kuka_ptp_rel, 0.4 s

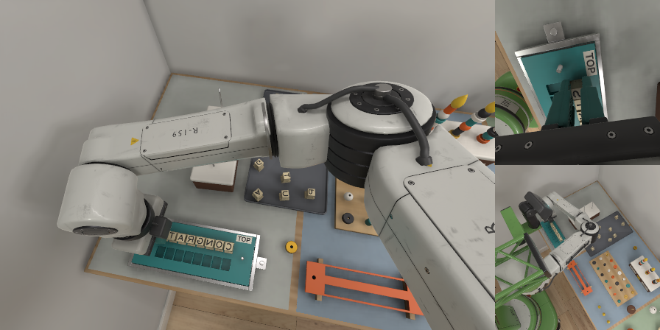R joints -10 72 -100 93 -109 81 16, 550 403 846, 0 1 -100, 100 0 0, 15. Torso joints 451. Base. Head 11 64. Camera 503 207 1350, 43 8 -90, 19 -98 0

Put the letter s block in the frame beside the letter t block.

PTP_REL {A1 -0.02, A2 -0.11, A3 -0.11, A4 -0.17, A5 -0.12, A6 -0.13, A7 -0.07}
GRIP(29.9)
